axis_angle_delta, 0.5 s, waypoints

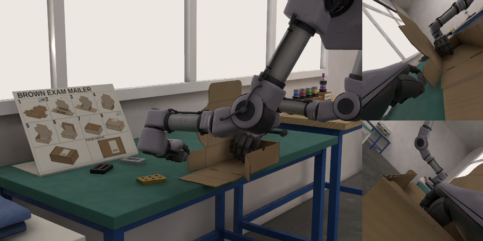R 402 -12 822, 9 47 -88, -11 88 46, 11, tips 15 36 123, 22 62 125, 5 62 126, -12 62 122, -32 64 109. L 502 219 823, 18 -46 -87, -31 81 -49, 0, tips 32 -79 93, 26 -110 121, 5 -40 64, -11 -38 59, -27 -36 55. Base. Camera -491 1353 1221, 65 -75 -16, -76 -65 0

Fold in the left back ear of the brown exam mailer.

right position: -0.1 0.1 -0.2; rotation: 0.51 -0.50 0.69 0.7; gripper: 1.9; thumb: -0.1 -0.8 0.2; index: 0.0 0.1 -0.1; middle: 0.0 0.1 -0.1; ring: 0.0 0.0 0.0; little: 0.1 0.0 0.0
left position: -7.7 1.3 0.0; rotation: 0.91 0.36 0.19 5.2; thumb: 0.1 0.1 0.2; index: 0.0 -0.1 0.0; middle: 0.0 0.0 0.0; ring: 0.0 0.0 0.0; little: 0.1 0.0 0.0
base: 0.0 0.0 0.0
